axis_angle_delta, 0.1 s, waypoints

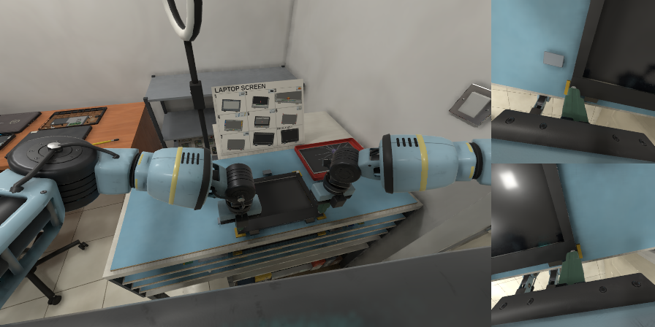R 393 -310 47, 0 -1 -100, 8 -100 1, 0. L 371 -31 48, 0 1 -100, 8 -100 -1, 0. Base. Head -8 45. Camera 102 -11 588, 70 -10 -71, -14 -99 0

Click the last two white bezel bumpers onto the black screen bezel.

right position: 0.0 0.0 -1.3; rotation: -0.50 -0.85 -0.16 0.5
left position: 0.0 0.0 -1.3; rotation: -0.61 0.79 0.07 0.4
base: 0.0 0.0 0.0
head: -0.1 0.1
